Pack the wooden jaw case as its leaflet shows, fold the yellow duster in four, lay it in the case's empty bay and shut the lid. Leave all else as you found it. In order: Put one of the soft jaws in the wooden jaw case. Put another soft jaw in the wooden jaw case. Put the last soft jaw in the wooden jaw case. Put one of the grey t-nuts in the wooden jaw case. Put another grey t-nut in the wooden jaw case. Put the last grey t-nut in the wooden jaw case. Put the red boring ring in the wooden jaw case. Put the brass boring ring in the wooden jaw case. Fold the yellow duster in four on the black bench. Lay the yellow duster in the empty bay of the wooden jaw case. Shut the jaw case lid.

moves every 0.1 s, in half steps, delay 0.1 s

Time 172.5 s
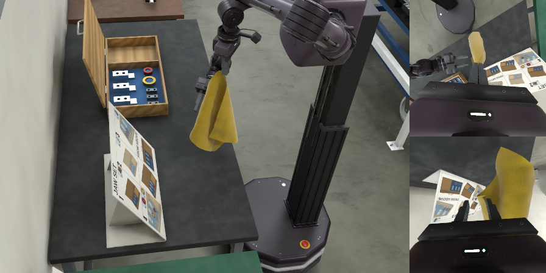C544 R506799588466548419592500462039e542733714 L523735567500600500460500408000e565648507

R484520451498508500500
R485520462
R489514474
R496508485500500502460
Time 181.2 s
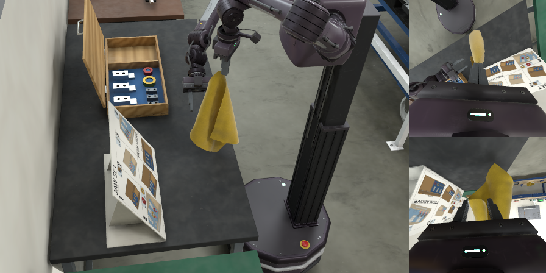C544 R504801595508550414600500509044e533725711 L523735567500600500460500408000e565649507

hold
hold
hold
hold
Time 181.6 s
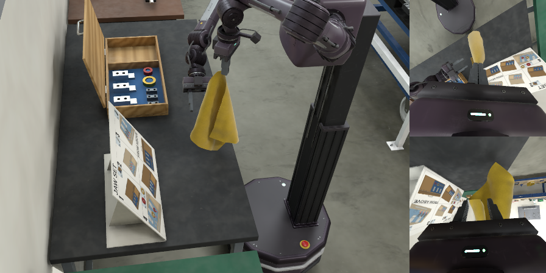C544 R504801595508550414600500509044e533725711 L523735567500600500460500408000e565649507

hold
hold
hold
hold
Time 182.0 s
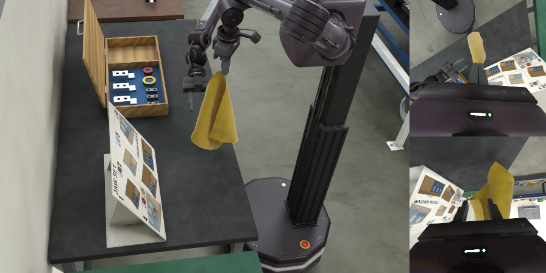C544 R504801595508550414600500509044e533725711 L523735567500600500460500408000e565649507

hold
hold
hold
hold
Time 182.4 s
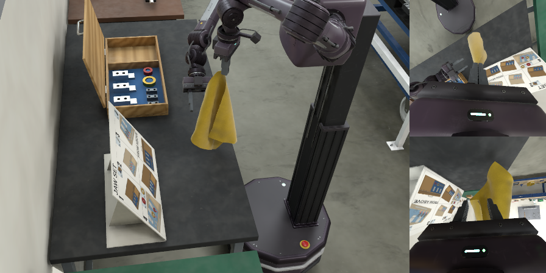C544 R504801595508550414600500509044e533725711 L523735567500600500460500408000e565649507

hold
hold
hold
hold
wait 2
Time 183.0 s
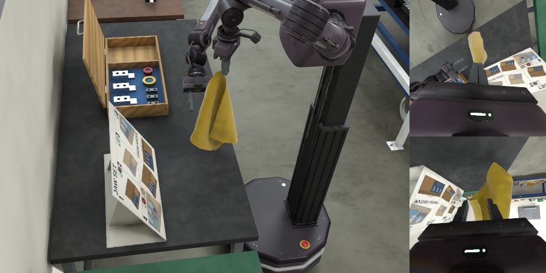C544 R504801595508550414600500509044e533725711 L523735567500600500460500408000e565649507

hold
hold
hold
hold
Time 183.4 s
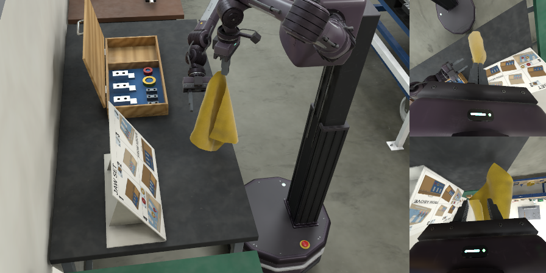C544 R504801595508550414600500509044e533725711 L523735567500600500460500408000e565649507

hold
hold
hold
hold
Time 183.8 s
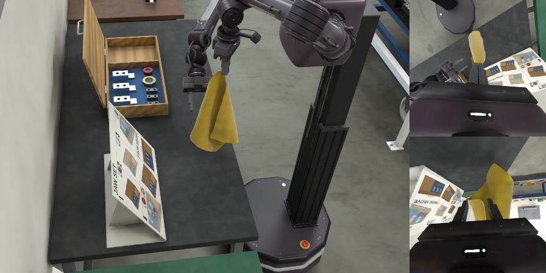C544 R504801595508550414600500509044e533725711 L523735567500600500460500408000e565649507

hold
hold
hold
hold
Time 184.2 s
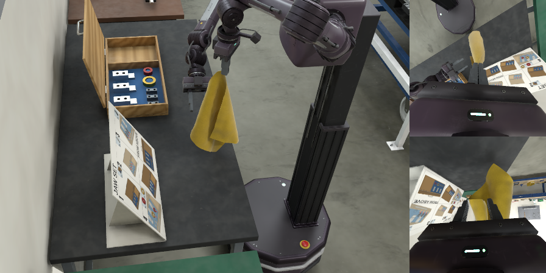C544 R504801595508550414600500509044e533725711 L523735567500600500460500408000e565649507

hold
R513490492496500499497
R527484481494500499497
R535486464494500499500
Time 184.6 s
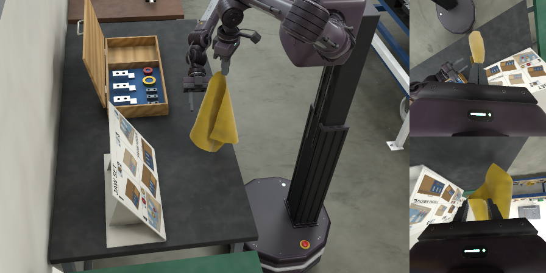C544 R505800594508549413600500509044e533725711 L523735567500600500460500408000e565649507

R535494450494500501500
R524508445496500501500
R511520451498500500500e484522457
R505516464
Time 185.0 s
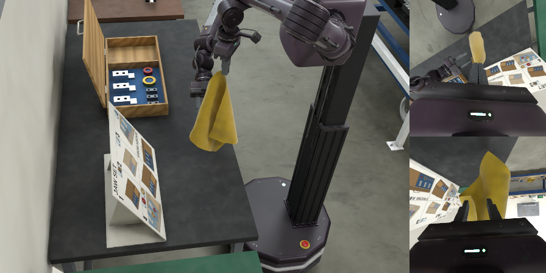C544 R511800585508546411600500509041e533730707 L523735567500600500460500408000e565649507

R503510478
hold
hold
R504498503500500500460
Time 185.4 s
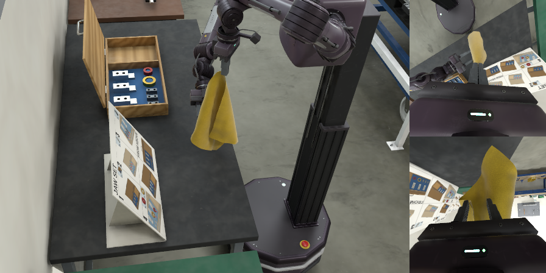C544 R511803579508545411600500509041e531732702 L523735567500600500460500408000e565649507

R502498500
hold
hold
hold
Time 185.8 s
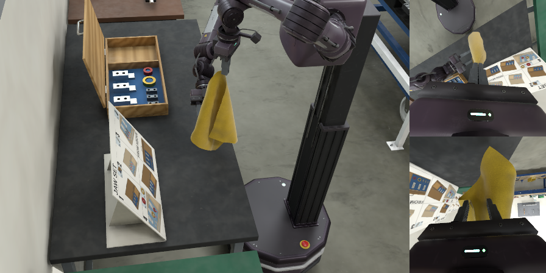C544 R511802579508545411600500509041e531732702 L523735567500600500460500409000e565649507

hold
hold
hold
hold
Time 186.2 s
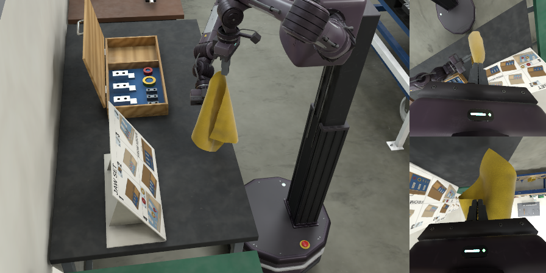C544 R511802579508545411600500509002e531732702 L523735567500600500460500408000e565649507

hold
hold
hold
hold
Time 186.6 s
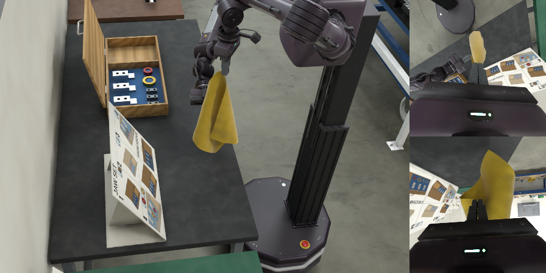C544 R511802579508545411600500509002e531732702 L523735567500600500460500408000e565649507

hold
hold
hold
hold
